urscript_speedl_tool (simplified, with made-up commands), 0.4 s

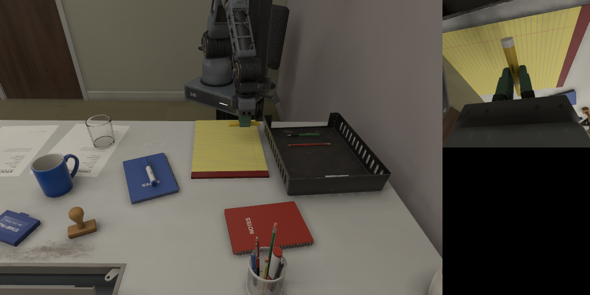R 84 513 896, 0 100 -1, 6 -1 -100, 15. Camera 629, 0 57 82, 100 0 0

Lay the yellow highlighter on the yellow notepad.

speedl(in_tool([-0.115, -0.066, 0.140, 0.01, 0.01, 0.00]), a=5)
rq_move(255)
